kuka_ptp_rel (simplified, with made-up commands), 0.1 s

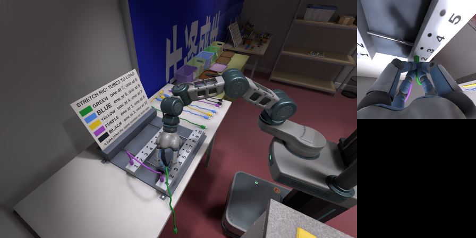R joints 15 -43 56 57 -48 49 -80, 593 366 893, -13 48 -87, -84 40 35, 5, tips 0 -11 157, 9 0 158, 0 13 160, -14 0 159. Torso joints 559. Base. Camera 384 711 1515, 31 -69 -66, -91 -42 1

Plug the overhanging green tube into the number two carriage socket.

PTP_REL {A1 -0.06, A2 0.07, A3 0.04, A4 -0.05, A5 -0.02, A6 0.02, A7 0.01}
GRIP(27.8)
SET_thumb({thumb_x 0.0, thumb_y -5.6, thumb_z -0.3})
SET_index({index_x 8.2, index_y 0.0, index_z -0.2})
SET_middle({middle_x 0.0, middle_y 7.3, middle_z -0.2})
SET_ring({ring_x -6.2, ring_y 0.0, ring_z -0.2})
